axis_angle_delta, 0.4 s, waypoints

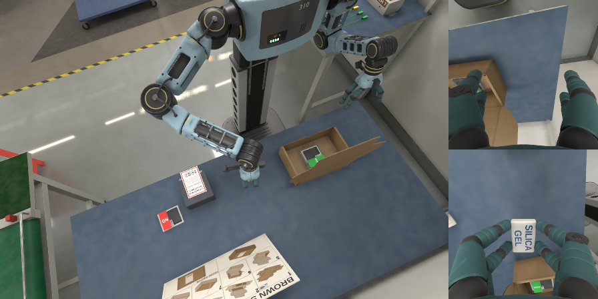R 439 -278 932, 0 0 -100, -96 27 0, 31, tips 19 -23 131, 19 24 131, -19 24 131, -19 -24 131. L 341 256 966, 27 -4 -96, 18 98 1, 112, tips 19 66 132, 19 -66 131, -19 -66 131, -19 66 131. Base. Camera 676 -407 1811, -39 9 -92, 38 92 -7

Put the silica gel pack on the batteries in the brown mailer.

right position: 0.0 -0.1 0.0; rotation: 0.97 0.26 0.00 0.1; gripper: 1.7; thumb: 0.0 0.6 -0.1; index: 0.0 -1.0 -0.2; middle: 0.0 -1.1 -0.3; ring: 0.0 1.0 -0.2
left position: 0.0 0.0 0.0; rotation: 0.91 0.40 0.08 0.1; index: 0.0 0.0 0.0; middle: 0.0 0.0 0.0; ring: 0.0 0.0 0.0
base: 0.1 3.4 -1.2
